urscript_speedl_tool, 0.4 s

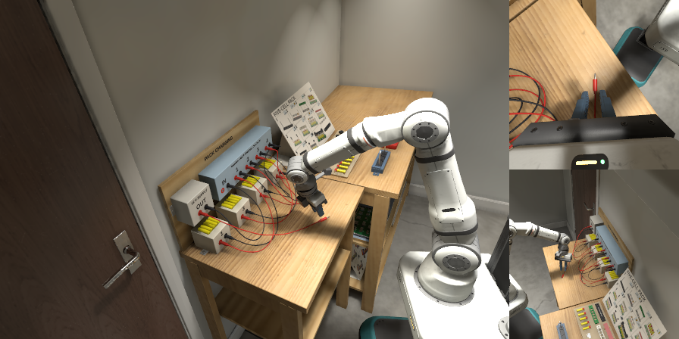R 138 762 847, 29 94 17, 48 1 -88, 21. Base. Camera 821, -7 55 83, 99 12 0

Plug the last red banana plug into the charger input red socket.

speedl(in_tool([0.003, 0.002, 0.035, -0.06, 0.00, 0.14]), a=5)
rq_move(207)
set_base([0.000, 0.000, 0.000])
